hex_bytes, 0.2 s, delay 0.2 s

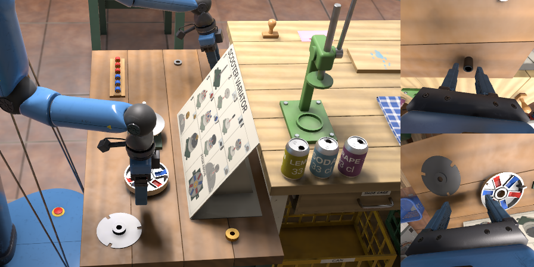R -87 1082 1007, 0 100 0, -9 0 100, 80. L 115 1124 1640, 29 96 -3, 12 0 99, 40. Base. Camera 1169, 4 66 75, 100 -6 0

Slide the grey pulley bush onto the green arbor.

8008008008008008002598147FF836800800800929800800800
